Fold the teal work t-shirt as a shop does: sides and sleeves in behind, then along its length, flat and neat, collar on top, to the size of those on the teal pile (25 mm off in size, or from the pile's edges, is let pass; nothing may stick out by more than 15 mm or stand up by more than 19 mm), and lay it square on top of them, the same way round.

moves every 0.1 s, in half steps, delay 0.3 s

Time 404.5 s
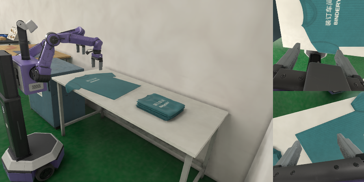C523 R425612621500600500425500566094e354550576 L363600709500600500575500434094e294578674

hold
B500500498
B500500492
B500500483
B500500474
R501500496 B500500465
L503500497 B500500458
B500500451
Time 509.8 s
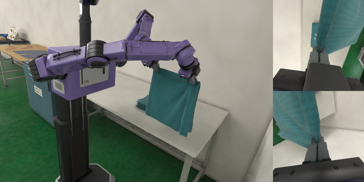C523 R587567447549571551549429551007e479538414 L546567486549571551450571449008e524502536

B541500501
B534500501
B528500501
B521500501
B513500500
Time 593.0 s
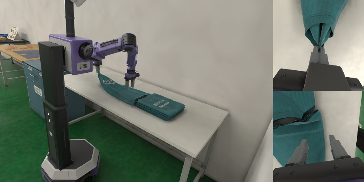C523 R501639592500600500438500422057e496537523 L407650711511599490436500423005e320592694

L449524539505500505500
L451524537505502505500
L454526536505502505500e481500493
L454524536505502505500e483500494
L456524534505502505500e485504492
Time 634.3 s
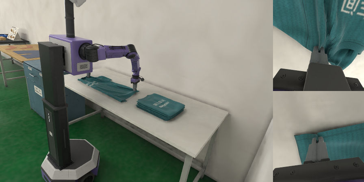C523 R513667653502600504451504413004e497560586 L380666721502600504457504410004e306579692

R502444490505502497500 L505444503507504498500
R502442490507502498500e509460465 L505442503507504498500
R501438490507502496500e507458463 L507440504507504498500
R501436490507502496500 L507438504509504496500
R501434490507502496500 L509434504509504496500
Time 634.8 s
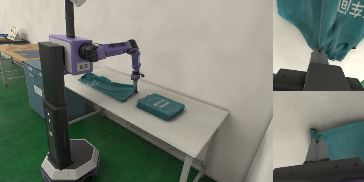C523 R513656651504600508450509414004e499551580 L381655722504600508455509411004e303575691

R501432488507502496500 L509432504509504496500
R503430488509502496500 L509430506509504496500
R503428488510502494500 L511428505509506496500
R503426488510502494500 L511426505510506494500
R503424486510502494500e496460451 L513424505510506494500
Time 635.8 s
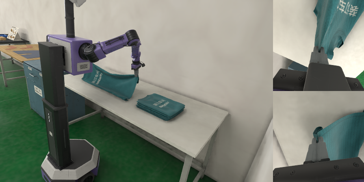C523 R514626646512597520449524418004e498533562 L385626724512597520451524416004e298568689

R505420489512504493500 L515420508512506493500
R507420489512504493500 L516420508512506493500
R509420490513504491500 L518420509515504491500
R510418492513504491500e488484451 L520418511515504491500
R510418494515504491500 L522420512515504489500
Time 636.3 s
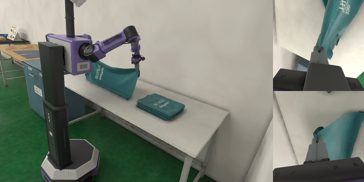C523 R515610644518594528448533421004e495526551 L388609725518594528449533421004e298566689

R512420495515504491500 L523420514515504489500
R513420497515504489500 L525420515515504489500
R515422498515504489500 L527422515515504489500
R515424500515504489500 L527422517515504489500
R516424500515504489500 L527424517515504489500
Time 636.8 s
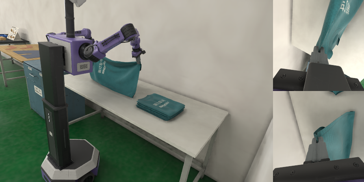C523 R517593642525590536449544426004e493523542 L393593728525590537449544426004e299564690

R516424500513504489500e490496473 L527424517515504489500e521496514
R516426502513504489500e494498476 L525426517515504489500
R516428502513504489500e500506477 L525428517515504489500
R514430503515504489500e503514478 L525430517515504489500
R514432503515504489500e509520480 L525430517515504491500
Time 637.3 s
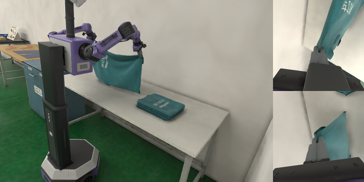C523 R520577642532584544451555432004e490521535 L398577731532583545451555433004e304562693

R514434503513504491500e512524485 L523432516515502491500
R514436503513502491500e513522489 L523434514513502491500
R516438504513502491500e510520492 L521438516513502491500
R514440503513502491500e506512493 L521440514511502490500
R513444505511502490500e507512498 L519444515511502490500
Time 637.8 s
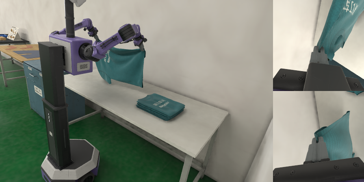C523 R523563643539577551453564439004e492525532 L403563735539576552453564440004e309560695

R513444505510502492500e508512502 L519446513511502490500
R513448507510502492500e505508503 L519448515510502492500
R513450505510504492500e501500502 L519452513510502492500
R513454507510502492500 L517454515510502494500
R511456507510502492500 L515456512510502492500
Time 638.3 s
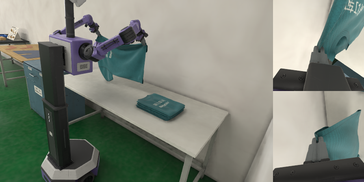C523 R526552644544570556456571445004e493528531 L408551738544570556457571445004e313558697

R509460506508502494500 L514460512510502494500
R509462504508502494500 L514462512508502494500
R509464504506502493500 L514466512508502494500
R509470504505502495500 L512468509
R507480504 L509478506505500497500
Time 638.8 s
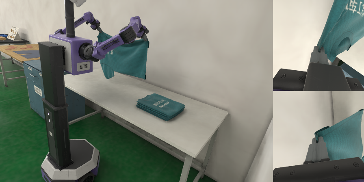C523 R528543646548565559459576450004e493526532 L411543740548565560459576450004e317556698

R504488501502500499500 L503488503
L500496500502500499500
hold
hold
hold
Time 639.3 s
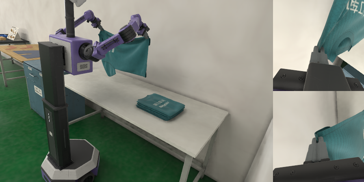C523 R530539646550562560460578452004e492525532 L413539742549562561460578452004e319555699

L500500500
R500500500
hold
hold
hold
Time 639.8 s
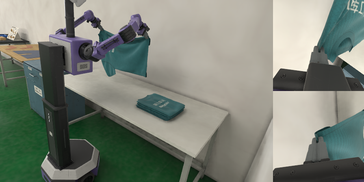C523 R530539646550562560460578452004e492525532 L413539742550562561460579453004e319555699

hold
hold
hold
hold
hold
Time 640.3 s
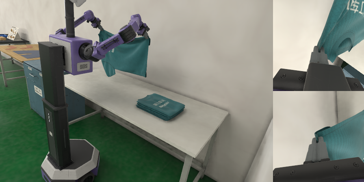C523 R530539646550562560460578452004e492525532 L413539742550562561460579453004e319555699

hold
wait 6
R493502494e503510495 L495504497498500500500
R488508489e506516491 L489508493
R487516486500500500500e509520490 L488516491498500501500
R489522487498500501500e511520490 L488522491495500503500
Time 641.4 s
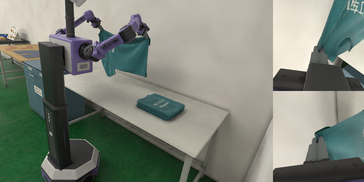C523 R530539646550562560460578452004e492525532 L413539742550562561460579453004e319555699

R491526487495500503500e510518494 L488528491495500505500
R491530487495500505500 L488532489495500505500
R491534487494500507500 L488536489495500505500
R489536485492500506500 L487536486492500506500
R486538482490500506500 L485538484490500506500e490512498
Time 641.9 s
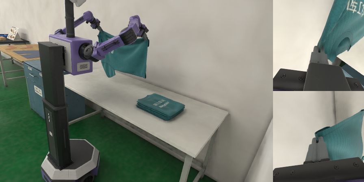C523 R527543644549564559460577450004e494529530 L410543740549564559459577450004e316557698

R485538480490500508500 L484538482490500508500
R483540477489500510500 L483540479489500510500
R483542477487500511500 L481540477487500511500
R482542475487500511500 L480542474487500511500
R478542472487500511500 L478540472487500511500
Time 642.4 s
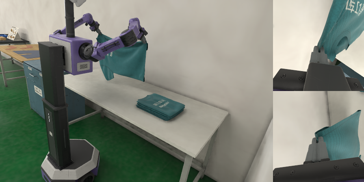C523 R525551641546570556456572446004e495531528 L408551737546570555456572446004e313559697

R477542469487500511500 L474542471487500511500
R475542469487500511500 L473542468487500511500
R473542468487500511500e504520491 L473542468485500511500
R471544466485500511500e509528490 L471544466485500511500
R472546464485502511500e509530490 L471544466484500513500
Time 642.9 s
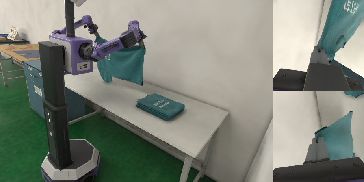C523 R521560635540578549451563440004e495533526 L403559732540578549451563440004e309559695

R472544464485500511500 L470544464486500513500
R471544462485500511500 L469544461486500513500
R469544461484500513500 L467544461484500513500
R467544461484500513500 L467544461484500513500
R467544461484500513500 L467544461485500511500
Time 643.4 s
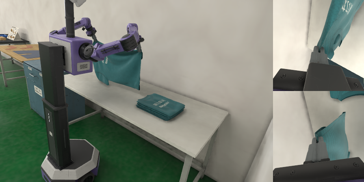C523 R515569628534585541446553434004e496539523 L398569725534585541446553434003e304560693

R469546461484500513500e503526486 L469544461485500511500
R469544459487502511500e505534489 L469544461484500513500
R469546459487500511500 L469544461484500513500
R469546461487500511500 L469546461486500513500
R471546462485500511500 L469546461487500511500
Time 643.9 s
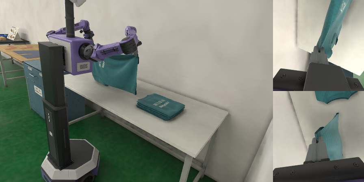C523 R508578620526591532442541430004e496544520 L391578716527591532442542430003e299561690

R470546464485500511500 L469546461487500511500
R470544464485500511500 L470544464487500511500
R470544464487500511500 L470544464487500511500
R472542464487500511500 L471542466487500511500
R474542465487500509500 L471540466487500509500
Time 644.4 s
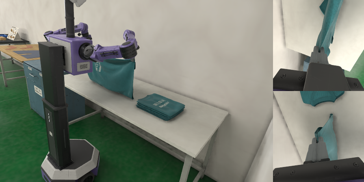C523 R502588612519595523440530426004e496549516 L384587709519595523439530426003e294562687

R473540466487500509500 L471540466487500509500
R473540468489500510500 L473538466489500510500
R473538468489500510500 L473538468489500510500
R475536469489500510500 L475536469490500508500
R477534469490500508500 L476534471490500508500
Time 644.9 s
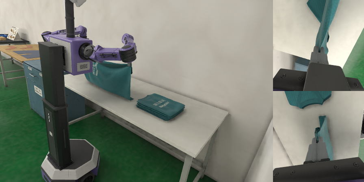C523 R496596605513598515438520424004e496554514 L378596702512598515438519424003e290563683

R478532472490500508500 L478534472490500508500
R478532474490500506500 L478532474490500508500
R479530476490500506500 L480530474492500506500
R481528477492500506500 L479528476492500506500
R481526477492500506500 L481526477492500506500
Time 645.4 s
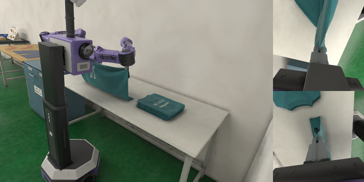C523 R491604599507599508437511423004e495560511 L374604695507599508437510423003e287563680

R483524479494500507500 L483524479492500506500
R485522480493500504500 L484522482
R486520482495500505500 L485520484495500505500
R487518484495500503500 L487518484495500505500
R490512489495500503500
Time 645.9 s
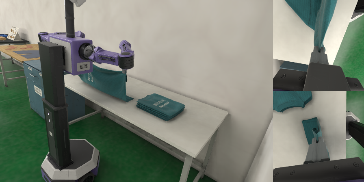C523 R487609594502600503437504423004e494564509 L370609691503600502437503423003e285563678

L495506495
R499502498
hold
hold
hold
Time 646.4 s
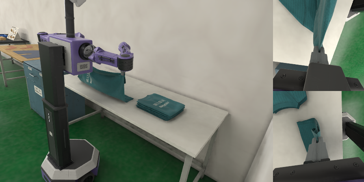C523 R485612592500600500437500423004e494565509 L368612688500600500437500423003e284564677

hold
hold
hold
R500500500
hold
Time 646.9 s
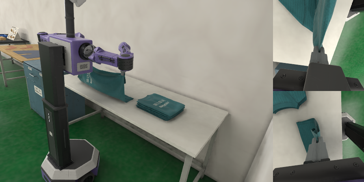C523 R485612592500600500437500423004e494565509 L368612688500600500437500423003e284564677

hold
hold
hold
hold
hold
hold
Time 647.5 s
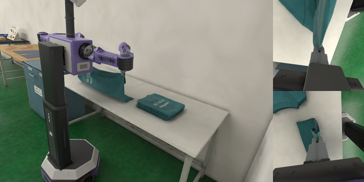C523 R485612592500600500437500423004e494565509 L368612688500600500437500423003e284564677

hold
R507500506 L505500505
R511500513 L510500511
R517502521 L515502516
R518502525 L515502520
R520502526 L517502521
R522502526502498500500 L517502523
R522502526 L519504523
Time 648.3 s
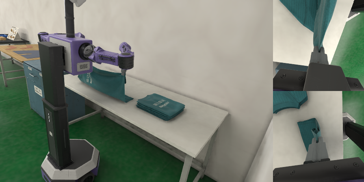C523 R487613594500600500437500423004e495561511 L369612690500600500437500423003e286564679

R522504528 L520506526500498500500
R524508529500500500500 L522508526
R524512529 L524512529
R524516529 L523518531
R524522529 L523522531500500502500
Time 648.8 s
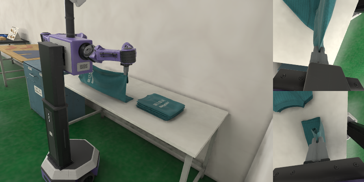C523 R491613600500600500437500422004e497554517 L373613695500600500437500422003e291564684

R525526531498500501500 L523526531
R525530531e511480532 L526530529498500501500e530516522
R525532531e512486542 L525534531e528518519
R525534531498500501500 L525534531498500501500
R525534531 L525534531
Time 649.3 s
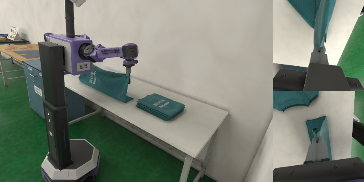C523 R496618606499600499437499422004e500548525 L378617701499600499437499422003e296566688

R525536531500500502500 L525536531498500501500
R525538531500500502500 L525538531
R525540531498500501500 L525540531498500501500
R525542531498500501500 L525542531
R525542531498500501500 L525544531498500501500
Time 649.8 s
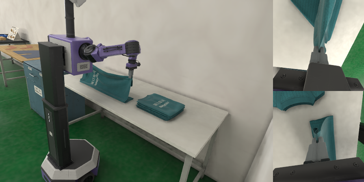C523 R502625612498600498437497422004e502546534 L383625708498600497437496422003e303569692

R525544531497500503500 L525544531497500503500
R525544531 L526544529
R525544531497500503500 L525544531497500503500e540522514
R525544531 L523544531e536524511
R525544531498500501500 L523544531498500501500e535528509
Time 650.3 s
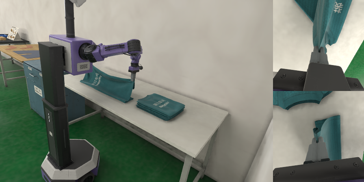C523 R507634619496600495437494422004e504547545 L389634714496600495437494422003e311572696

R525544531 L525544531498500501500e539522510
R525542531498500501500 L525542531e539524508
R525542531 L525542531498500501500e541520508
R525542531498500501500 L524542529
R524540529498500501500 L524542529498500501500
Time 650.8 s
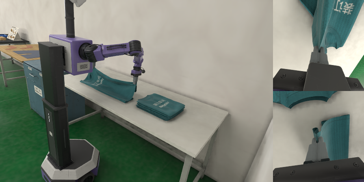C523 R512643625495600493437491423004e505550556 L394643721495600493437491423003e319577698

R523538531498500501500 L524540529498500501500
R522538528498500501500 L524538529497500503500
R522538528498500501500 L522538528
R522538526 L522536526
R522536526500500502500 L520536526500500502500
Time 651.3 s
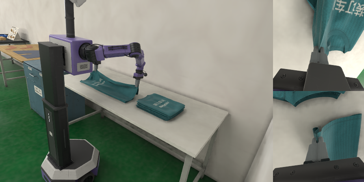C523 R517652632493599491438489423004e504556566 L399652727493599491437488423003e328581699

R520534526500500502500e491540535 L521534524
R519532523 L519532523
R519532523 L519530523
R519530521498500500500 L519528523500500500500
R517528521 L517528523e541520494
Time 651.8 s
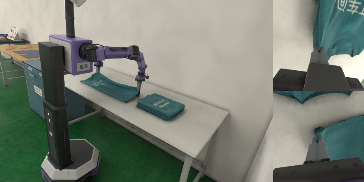C523 R522659637492599490438487423004e502564575 L404659732492599489438486423003e337585700

R517524521 L515526520e539520493
R515524520 L516524518
R516520518 L514522518500500500500
R515520516 L515518516
R513518516 L513516516
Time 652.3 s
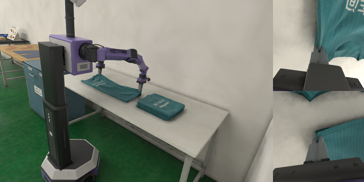C523 R526665642491599489438486423004e499570582 L407665737491599489438486423003e345588698

R511516515 L511514513
L506510510
hold
hold
L500500500
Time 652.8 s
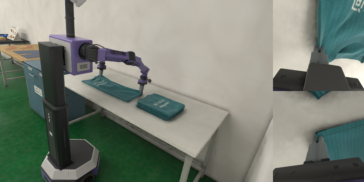C523 R528669645491599489438486423004e496576587 L410669740491599489438486423003e352590697

hold
hold
R503502503 L501502502
R505506505 L503506505
R506508508 L506508508
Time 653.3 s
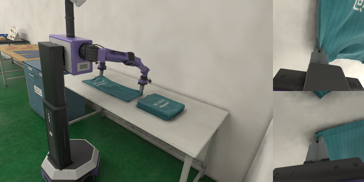C523 R529670645492599489438486423004e496576587 L410669740492599489438486423003e352590697

R510510511 L508510508
R511510513 L510508511
R511508515 L510508511
R509506513 L508506510
R508504510 L506504508
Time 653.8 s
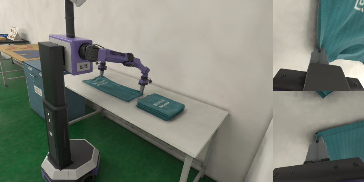C523 R530671647491599489438486423004e493580591 L411671742492599489438486423003e356590696

R504504507 L505502505
hold
hold
hold
R500500500500498500500
